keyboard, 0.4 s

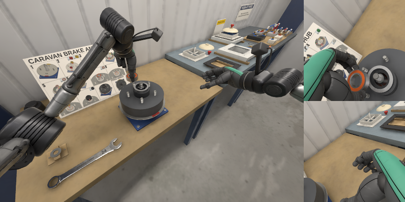R 220 276 411, -75 58 31, 39 1 92, 75, tips 15 2 125, 21 91 125, 4 92 126, -12 92 122, -28 93 108. L -82 261 432, 1 100 -1, 16 -1 -99, 43, tips 15 -17 124, 24 -74 125, 6 -75 125, -10 -43 56, -22 -41 51. Base. Head 0 36. Camera 484, 0 69 72, 100 0 0

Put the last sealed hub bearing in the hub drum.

L> d27 f8 w9 e1 x15
